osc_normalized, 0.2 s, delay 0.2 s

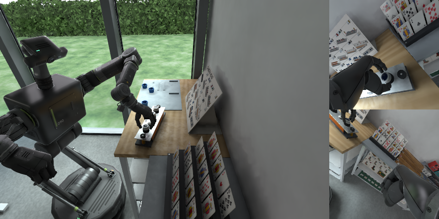R 344 -308 166, -1 0 -100, 94 33 0, 0, tips 21 44 80, 17 48 125, 6 43 74, -10 40 66, -22 39 59. L 498 116 89, 0 -1 -100, -95 -32 0, 38, tips 15 -20 124, 23 -73 125, 6 -73 125, -10 -40 66, -22 -39 59. Base. Camera 837 -506 654, -29 78 -55, 94 33 -3

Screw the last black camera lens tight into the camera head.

[0.000, 0.000, 0.000, 0.000, 0.000, 0.000, 1.00, 0.000, 0.000, 0.000, 0.000, 0.000, 0.000, 0.000, 0.000, 0.000, 0.000, 0.000, 0.000, 0.000, 0.000, 0.000, -0.003, 0.000, 0.002, -0.002, 0.002, 0.609, 0.20, 0.000, 0.000, 0.000, 0.000, 0.000, 0.000, 0.000, 0.000, 0.000, 0.000, 0.000, 0.000, 0.000, 0.000, 0.000, 0.000, 0.000, 0.000]
